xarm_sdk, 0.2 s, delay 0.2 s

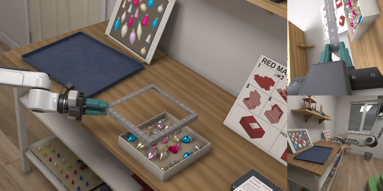R 817 -225 124, 73 -68 -3, -2 2 -100, 21. Base. Camera 33 -1186 1087, 58 57 -59, 74 -66 9
arm.set_servo_cartesian([816.5, -224.6, 124.3, -91.7, 0.1, -133.1])
arm.set_gripper_position(193)
base.move(0.0, 0.0, 0.0)

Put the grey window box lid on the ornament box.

arm.set_servo_cartesian([833.5, -285.0, 123.0, -95.6, 0.0, -134.1])
arm.set_gripper_position(149)
base.move(0.0, -0.1, 0.0)
